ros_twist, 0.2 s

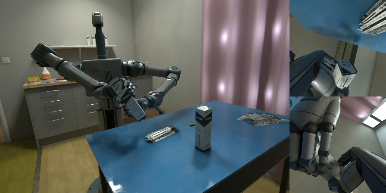R 597 125 206, 98 9 -18, 0 88 47, 38, tips 16 18 122, 21 70 123, 4 70 123, -12 70 119, -28 69 108. L 573 157 142, 91 -19 37, -1 88 47, 64, tips 15 -8 122, 21 -87 123, 4 -87 123, -12 -88 120, -27 -88 105. Camera 1237 88 357, -96 16 -23, 18 98 -6

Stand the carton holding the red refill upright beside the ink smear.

right_twist: {linear: {x: -0.006, y: -0.007, z: -0.012}, angular: {x: -0.09, y: 0.00, z: 0.00}}
right_gripper: {position: 0.023}
right_thumb: {thumb_x: 0.000, thumb_y: 0.000, thumb_z: 0.000}
right_index: {index_x: 0.000, index_y: 0.000, index_z: 0.000}
right_middle: {middle_x: 0.000, middle_y: 0.000, middle_z: 0.000}
right_ring: {ring_x: 0.000, ring_y: 0.000, ring_z: 0.000}
right_little: {little_x: 0.000, little_y: 0.000, little_z: 0.000}
left_twist: {linear: {x: -0.154, y: 0.148, z: 0.005}, angular: {x: 0.00, y: 0.00, z: 0.00}}
left_gripper: {position: 0.064}
left_thumb: {thumb_x: 0.000, thumb_y: 0.000, thumb_z: 0.000}
left_index: {index_x: 0.000, index_y: 0.000, index_z: 0.000}
left_middle: {middle_x: 0.000, middle_y: 0.000, middle_z: 0.000}
left_ring: {ring_x: 0.000, ring_y: 0.000, ring_z: 0.000}
left_little: {little_x: 0.000, little_y: 0.000, little_z: 0.000}
